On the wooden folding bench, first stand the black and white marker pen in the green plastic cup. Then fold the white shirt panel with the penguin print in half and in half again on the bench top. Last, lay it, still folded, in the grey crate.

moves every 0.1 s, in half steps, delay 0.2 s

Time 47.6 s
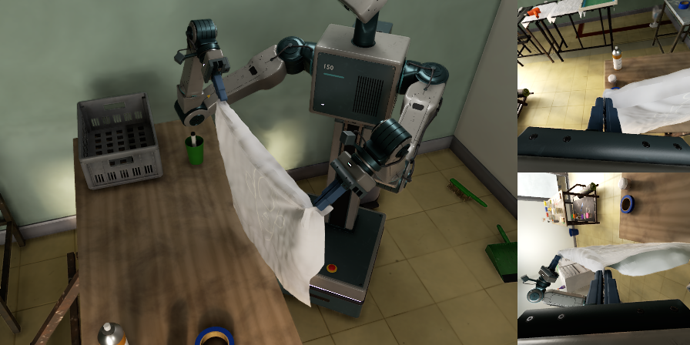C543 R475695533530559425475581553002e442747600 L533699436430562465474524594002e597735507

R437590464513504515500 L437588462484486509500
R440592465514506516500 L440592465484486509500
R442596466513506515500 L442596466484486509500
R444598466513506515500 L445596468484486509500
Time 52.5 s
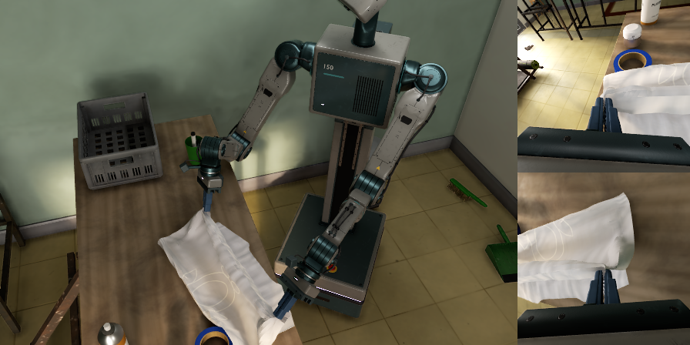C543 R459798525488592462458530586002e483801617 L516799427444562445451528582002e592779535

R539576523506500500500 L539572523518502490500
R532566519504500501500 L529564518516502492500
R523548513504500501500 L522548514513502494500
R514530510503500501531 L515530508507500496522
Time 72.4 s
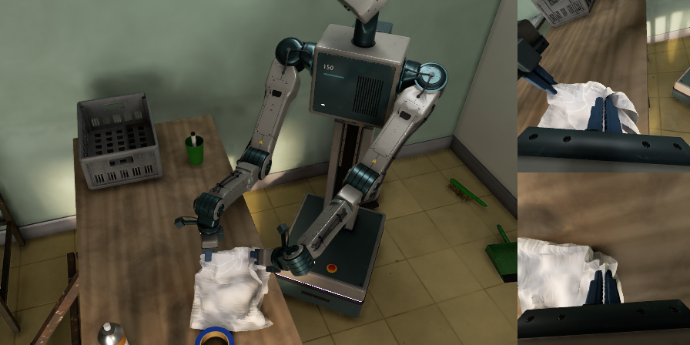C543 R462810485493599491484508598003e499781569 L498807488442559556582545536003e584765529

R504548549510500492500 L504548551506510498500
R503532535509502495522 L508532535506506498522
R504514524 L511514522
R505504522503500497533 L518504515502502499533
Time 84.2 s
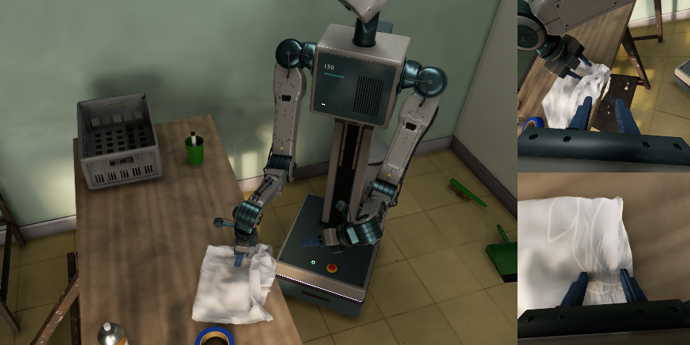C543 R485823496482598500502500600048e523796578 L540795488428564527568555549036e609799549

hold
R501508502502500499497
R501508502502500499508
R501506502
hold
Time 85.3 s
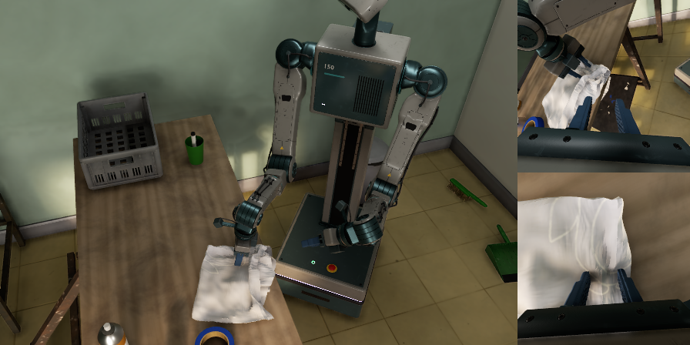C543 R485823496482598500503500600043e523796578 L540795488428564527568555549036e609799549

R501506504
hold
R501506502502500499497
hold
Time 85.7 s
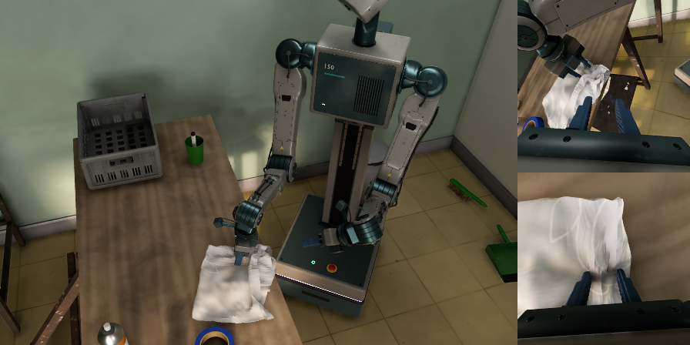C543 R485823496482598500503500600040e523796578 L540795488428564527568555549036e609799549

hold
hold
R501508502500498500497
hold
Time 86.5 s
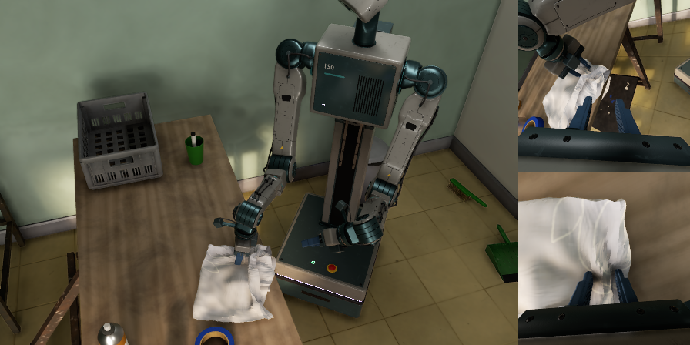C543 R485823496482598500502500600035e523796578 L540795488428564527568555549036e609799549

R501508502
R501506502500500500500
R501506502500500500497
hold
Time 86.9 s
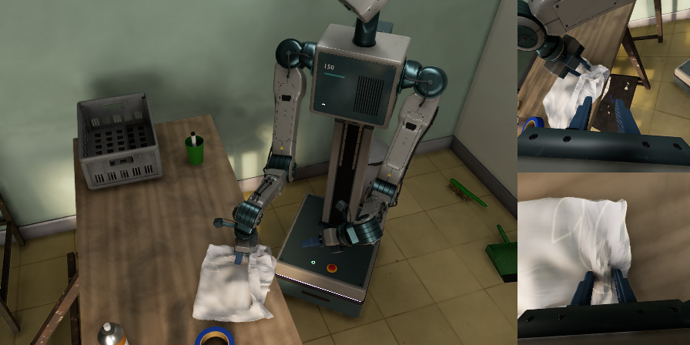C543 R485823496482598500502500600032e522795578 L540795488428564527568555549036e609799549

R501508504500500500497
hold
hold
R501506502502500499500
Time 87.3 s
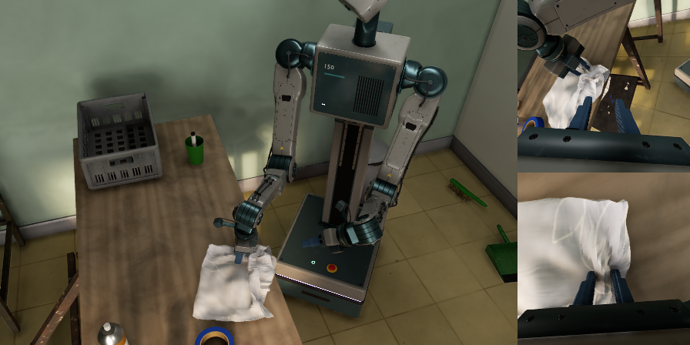C543 R485823496482598500502501600027e522796578 L540795488428564527568555549036e609799549

R501506502502500499497
R501508502502500499496
hold
hold
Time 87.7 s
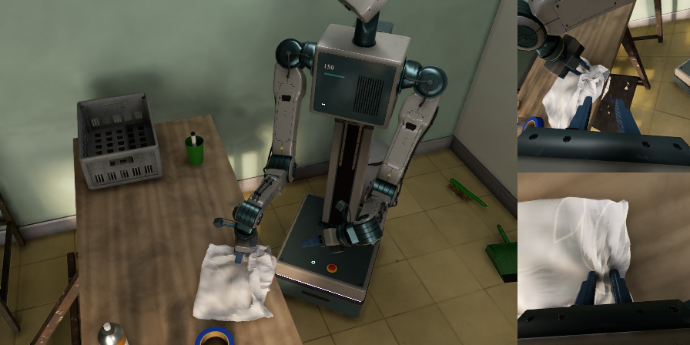C543 R485823496482598500502500600023e522796578 L540795488428564527568555549036e609799549

R499506504500500500497
R499506504500500500509
hold
R501498502500500500500
hold
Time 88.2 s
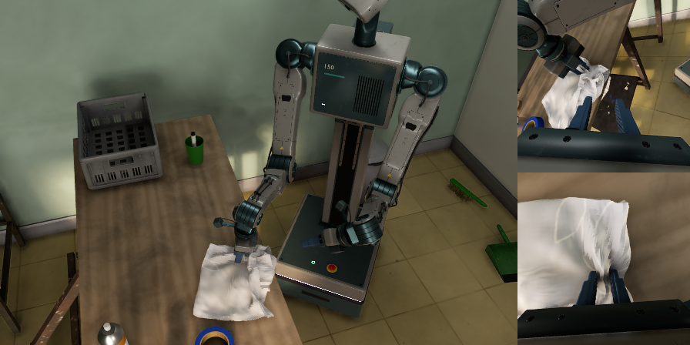C543 R485823496482598500503501600021e522796578 L540795488428564527568555549036e609799549

hold
hold
hold
R501500502500500500497
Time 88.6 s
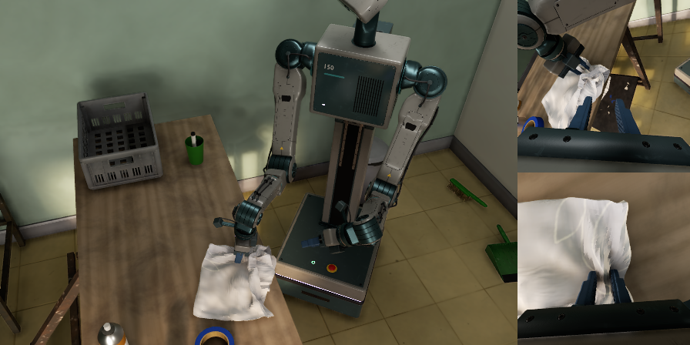C543 R485823496483598500503501600022e523796578 L540795488428564527568555549036e609799549

hold
R500502500
R500504500
R501506502500500500497
hold
R499506503500500500497
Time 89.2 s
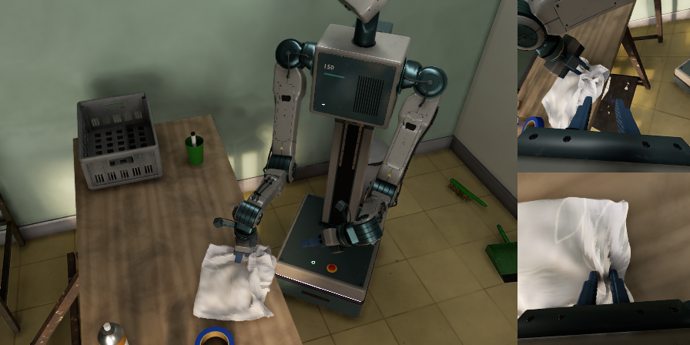C543 R485823496483598500503501600017e522796578 L540795488428564527568555549036e609799549

hold
R501506502500500500497
hold
R501506504502500499497
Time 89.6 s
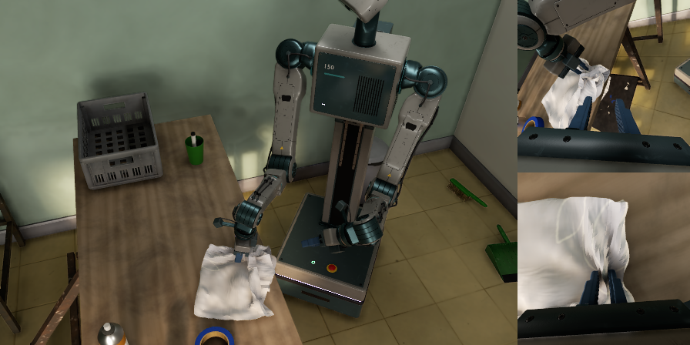C543 R485823496482598499503501600012e522796578 L540795488428564527568555549036e609799549

hold
R499508504502500499497
hold
hold
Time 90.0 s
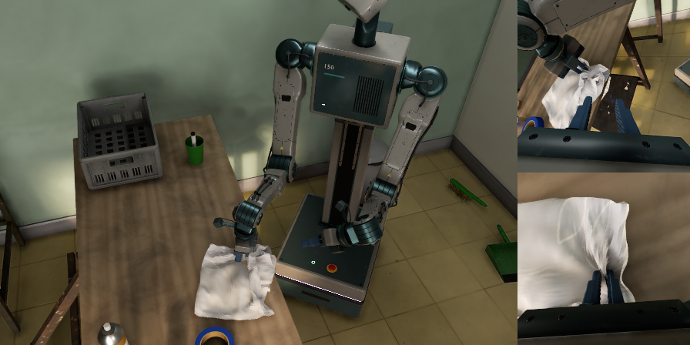C543 R485823496483598500503501600005e522796578 L540795488428564527568555549036e609799549

R499506503
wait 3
R501500502e500494500 L500492500e499492498
R501488502e500482500 L500480500e499480498
R501472502e500468500 L501466502e499466498
R501454502e500456500 L501452502e499454498
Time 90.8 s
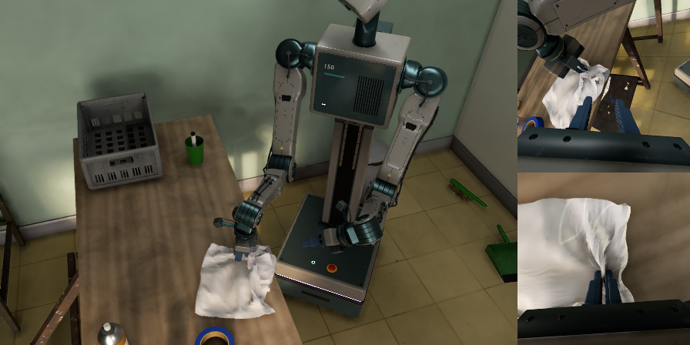C543 R485823496483598500503501600005e522795578 L540794488428564527568555549036e609798549

R501440504e499448498 L501440504e499448496
R501436504e499446496 L501436504e498444494
R501438502e499446496 L501438504e498446494
R500446500e499448496 L501448502e499448496
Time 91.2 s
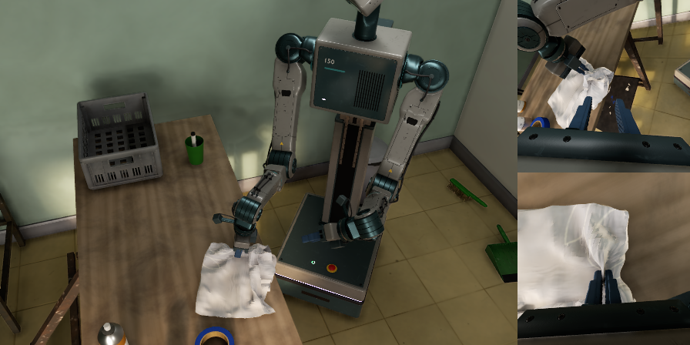C543 R484817496483598500503500600005e522789578 L540787488428564527568555549036e609792549

R500448500e499448496 L501450502e499450498
R501448502e499448498 L501450502e501450497
R501446504e499448498 L501448502e501448496
R501448504e499448498 L501450502e501448497
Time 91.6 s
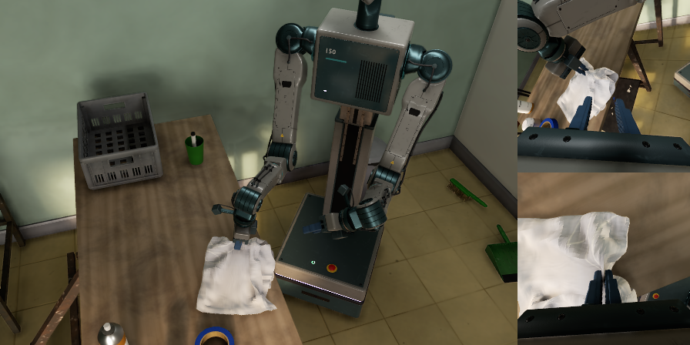C543 R484807496483598500503500600005e522780578 L540777488429564527568555549036e609782548

R501448502e499448498 L501450502e501448497
R501448502e499448498 L501448502e501448497
R501448502e499448498 L501448502e501448497
R501446502e499448498 L501446502e501448497
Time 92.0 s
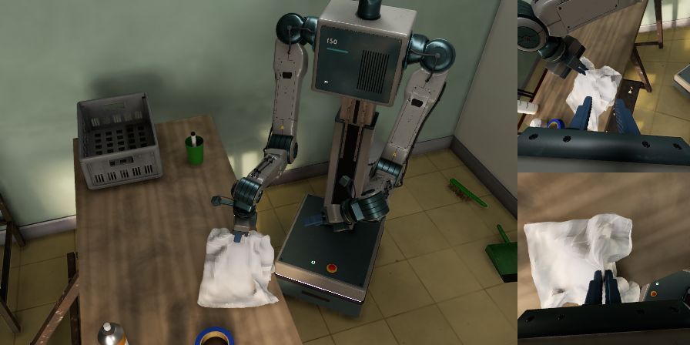C543 R484798496483598500503500600005e522771578 L540768488428564528568555549036e609773548

R501446502e499448496 L501448504e501448497
R501446502e499448496 L501448504e501448497
R501448502e499448498 L501448502e501448497
R501452502e499448498 L503450501e501448497
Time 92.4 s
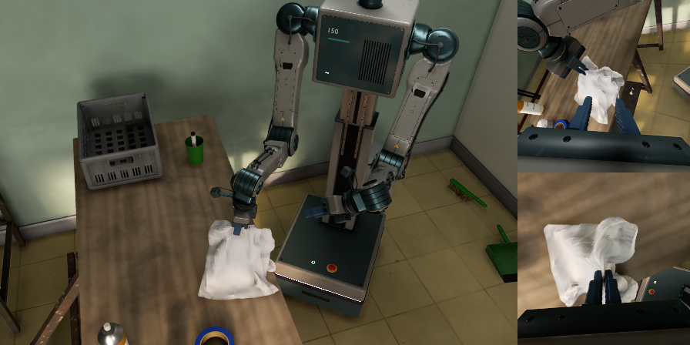C543 R484789496483598500503500600005e522762578 L539759488428564527568555549036e609764548

R501460502e498450501 L503458501e502450499
R501470502e498462501 L503472501e503462501
L501486502
hold
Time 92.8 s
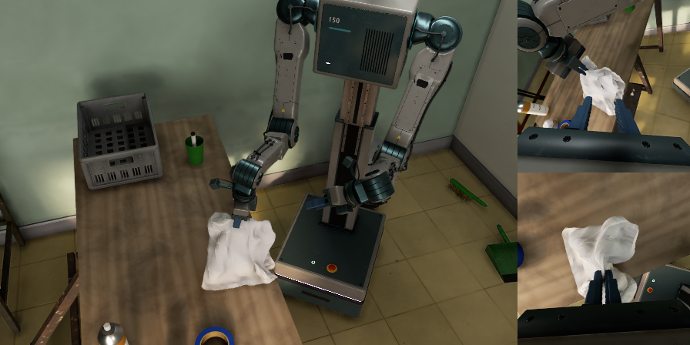C543 R484782496483598500503500600005e522753578 L540752488428564527568555549036e609756549

hold
hold
L501494502
hold
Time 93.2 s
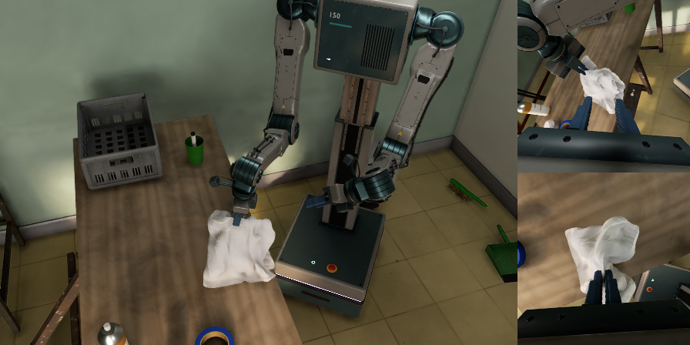C543 R484779496483598500503500600005e522750578 L540750488429564528568555549036e610753549

hold
hold
hold
hold
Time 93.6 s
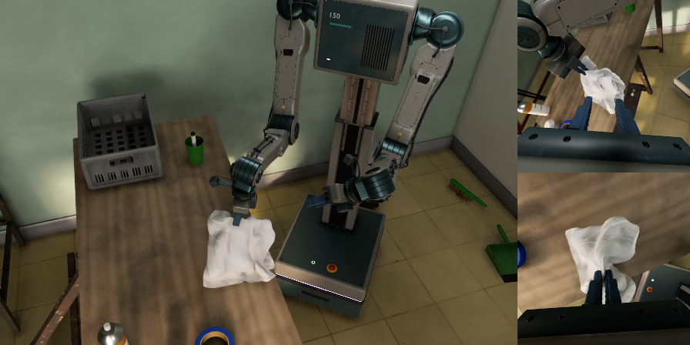C543 R484779496483598500503500600005e522750578 L540749488429564528568555549036e609753549

hold
hold
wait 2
R496480508494496502500
R488460515489492504500
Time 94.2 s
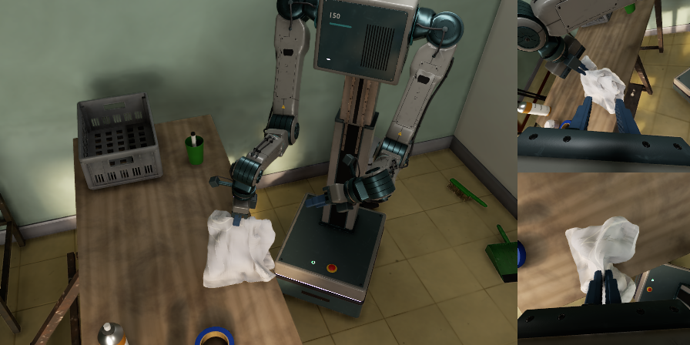C543 R484779496483598500503500600005e522750578 L540749488428564528568555549036e609753549

R478430522480486509500
R470408531474484511500
R462390538470480512500
R456386544470478512500
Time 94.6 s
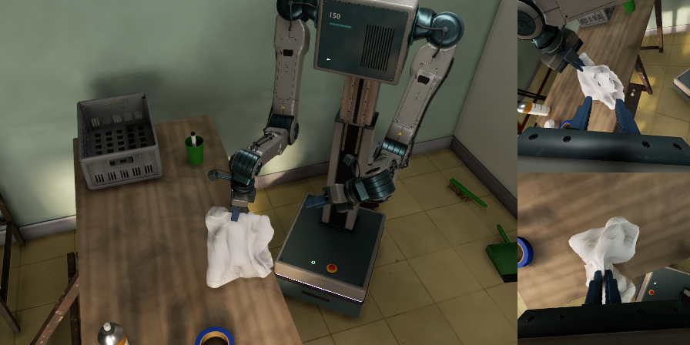C543 R483775497481598495500505600005e522752581 L540749488428564528568555549036e609753549

R447390549470478512500
R441398556475478513500
R431410565478480511500
R427418571483480512500
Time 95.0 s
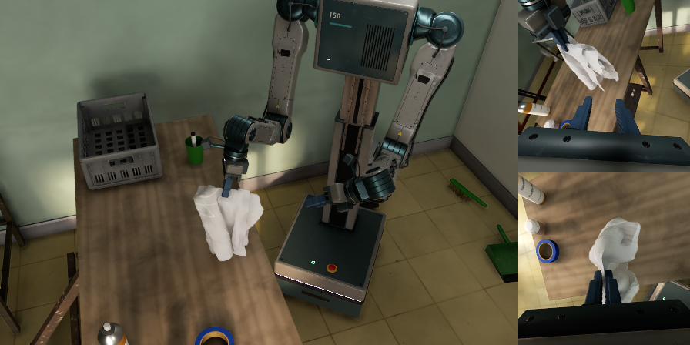C543 R475754505476593473485524596005e515756588 L540749488428564528568555549036e609753549

R420428577489482512500
R415436581496482512500
R411442582502484512500
R411444582506484511500
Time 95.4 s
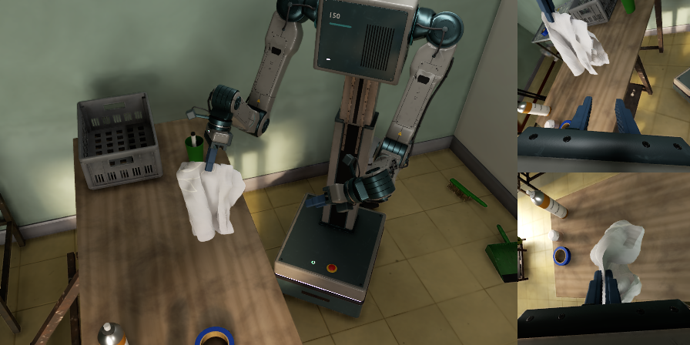C543 R462739516473587459471533590005e494755600 L539749488429564528568555549036e609753549

R411444582513486513500
R412442584515488514500
R412442584518490517500
R410442585521492518500
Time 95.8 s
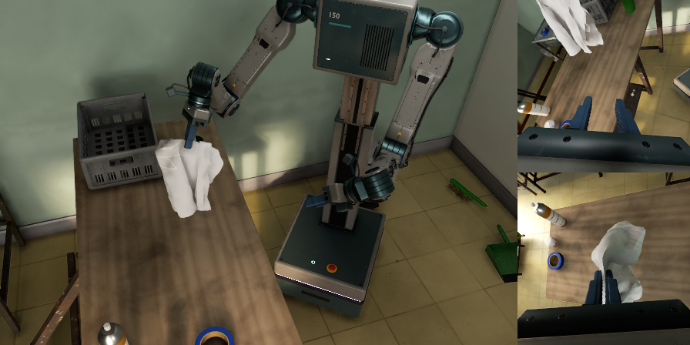C543 R445730531471587459460528587005e467745617 L539749488429564528568555549036e609753549

R409446587522494522500
R408450590525496523500
R407458594528498527500
R408466596531500530500
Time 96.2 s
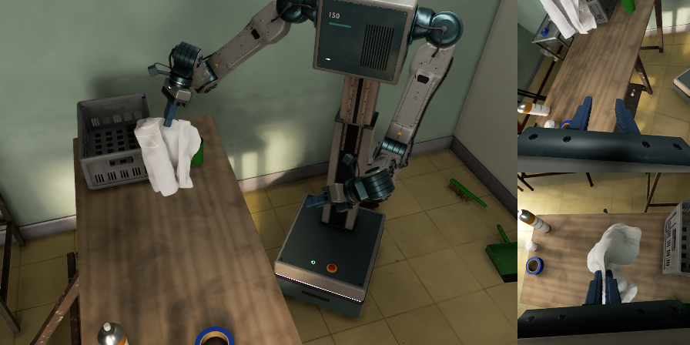C543 R428720545464587468453513587005e449730633 L539749488429564528568555549036e610753549

R411478593531504530500
R414484590531508530500
R420490588531512530500
R423494585533514529500
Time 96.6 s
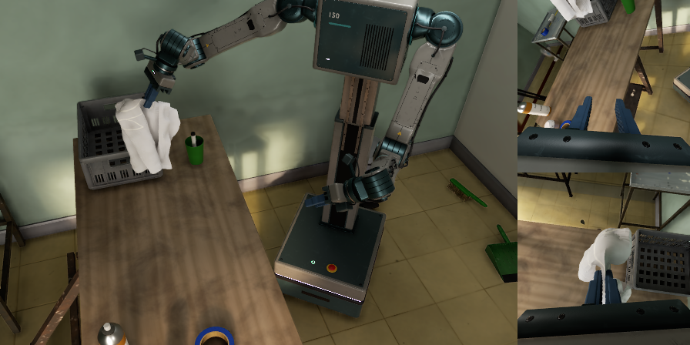C543 R411715562449584483453489587005e440715648 L539749488429564528568555549036e610753549

R427498583533518529500
R428498581532520527500
R427498583531524523500
R425498586531524517500
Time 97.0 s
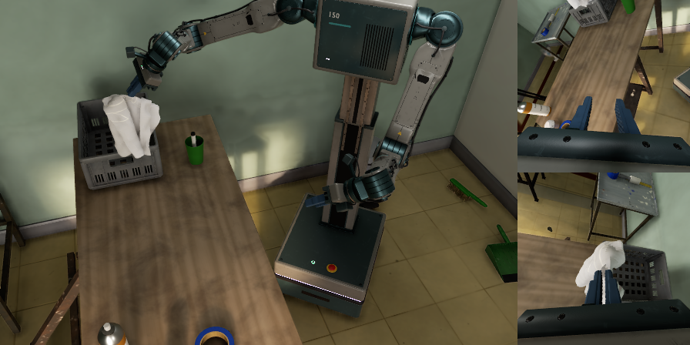C543 R396714576434575503464464586005e438706658 L539749488429564527568555549036e610753549

R421496592532524508500
R418496595531524498500
R423494587527520491500
R436494574521514487500
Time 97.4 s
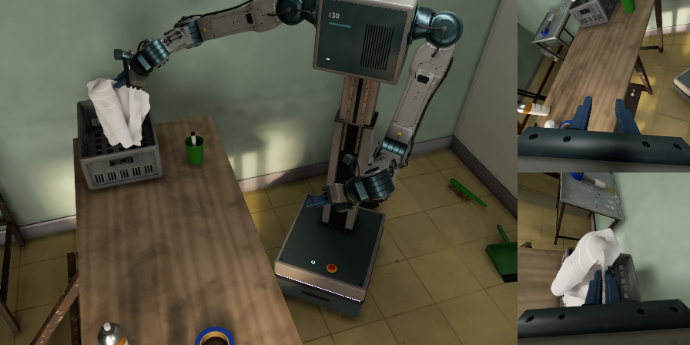C543 R382714591428564527481445581005e438703662 L539749488429564528568555549036e610753549

R458494552515510487500
R475494534
R493496517503502497500
R501494508502500499500
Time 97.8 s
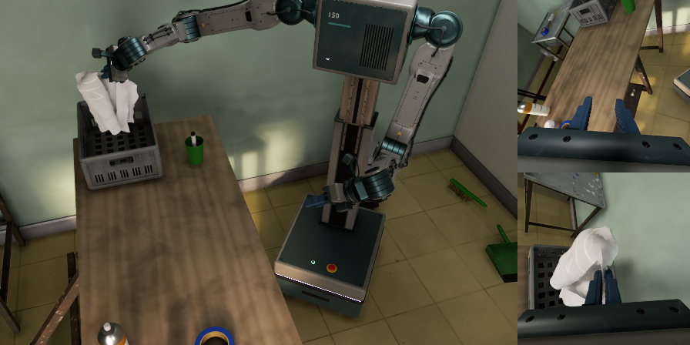C543 R369714604436564543485435574005e436699663 L539749488429564527568555549036e610753549

hold
hold
hold
R503498501
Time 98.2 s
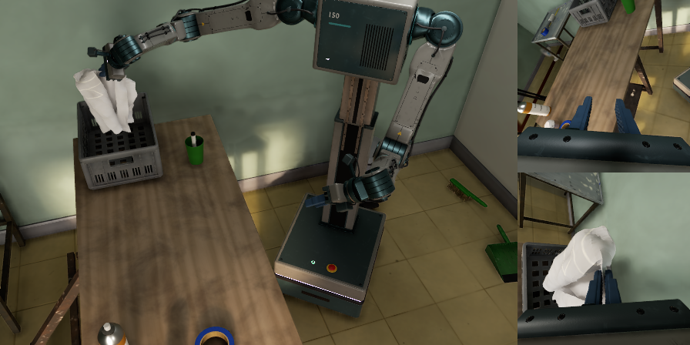C543 R368714606438564545484434573005e436698663 L539749488429564527568555549036e610753549

hold
hold
hold
hold
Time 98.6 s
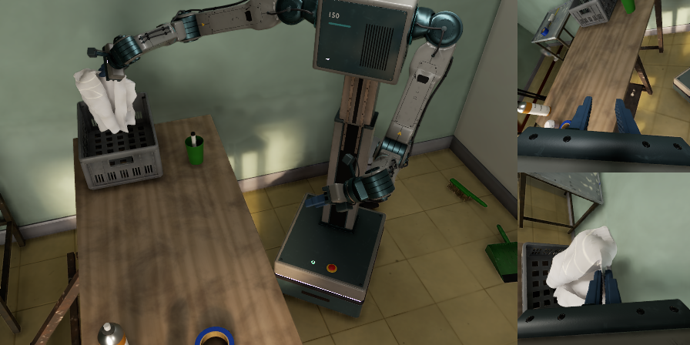C543 R367714606438564545484434573005e436699663 L539749488429564527568555549036e610753549

hold
hold
hold
hold
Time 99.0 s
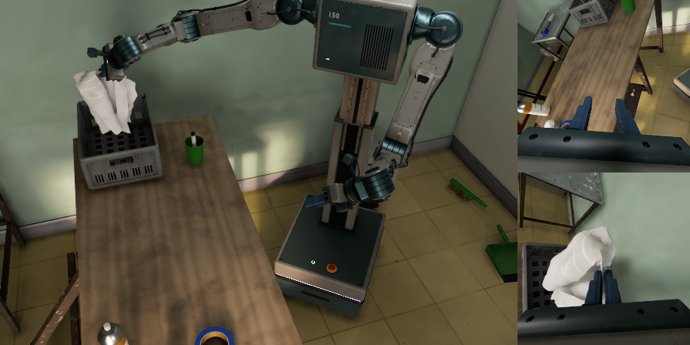C543 R367714606438564545484434573005e436699663 L539749488429564527568555549036e610753549

R504514501497500499500
R507536496494502496500
R509570489489502491500
R509594482485502488500
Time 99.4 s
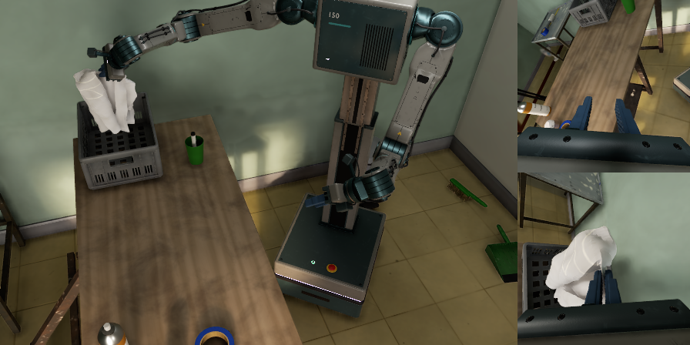C543 R367714606438564545484434573005e436699663 L539749488429564527568555549036e610753549

R510614480483502487500
R511622477480502485500
R511624477480502485500
R511626477478502486500
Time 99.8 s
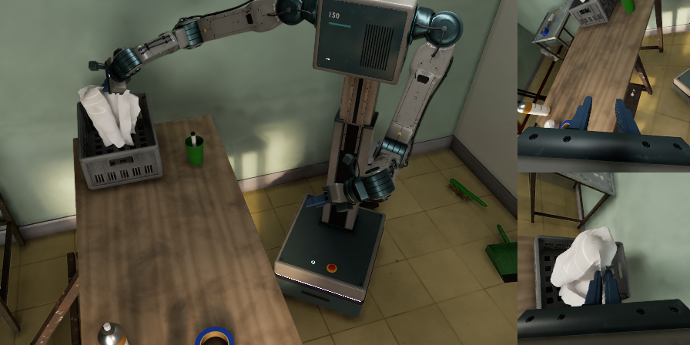C543 R368730603443572540481441579005e438706661 L539749488429564527568555549036e610753549

R509626484479502488500
R506622498479502488500
R497614524480502490500
R489606550480502490500
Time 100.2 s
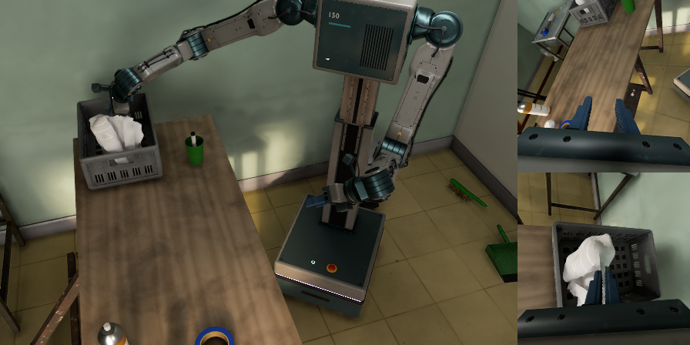C543 R370754599451581531477453585005e443716660 L539749488429564527568555549036e610753549

R482594573480504490500
R480586585480504490500
R477580590480504492500
R477580590481504494500
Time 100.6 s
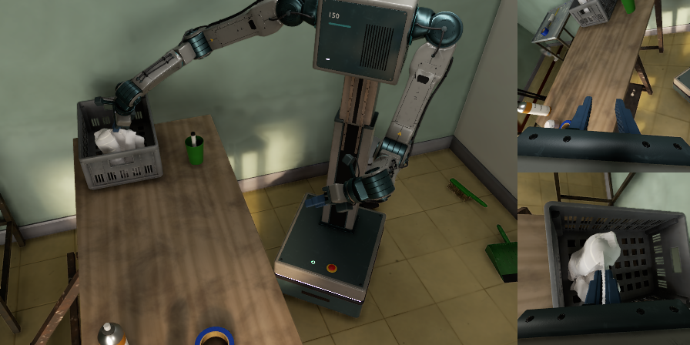C543 R368774605457588522476465591005e444716666 L539749488429564528568555549036e610753549

R477580588481506494500
R476578586481506494500
R478578581482506496500
R480578574482506497500
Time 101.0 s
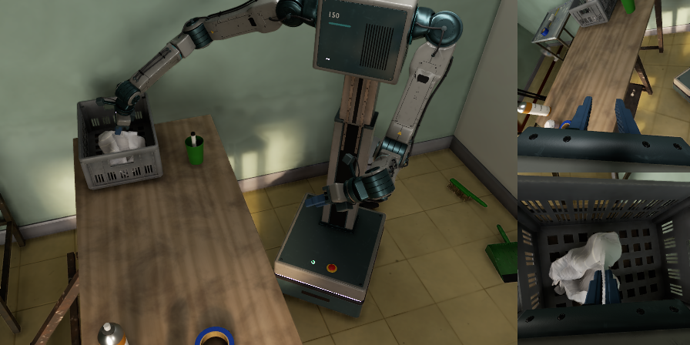C543 R363788619462591514477476594005e445710675 L539749488429564527568555549036e610753549

R485576564482508497500
R487574557482508497500
R489568548485506499500
R493564542485506501500
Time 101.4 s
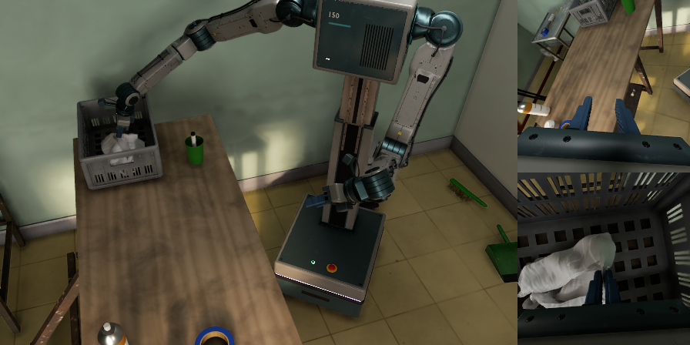C543 R358805634465594504481489597005e447714676 L539749488429564527568555549036e610753549

R496548531487504500500
R499532522492504501500
R500520513
R502516506498500501511
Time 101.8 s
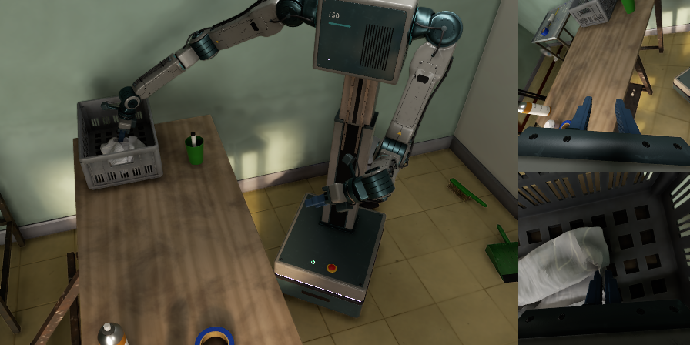C543 R356817642466594496484499599005e450722672 L539749488429564527568555549036e610753549

R503514508500500500500
R499508509500500500523
R499506515
R497504516500500500522
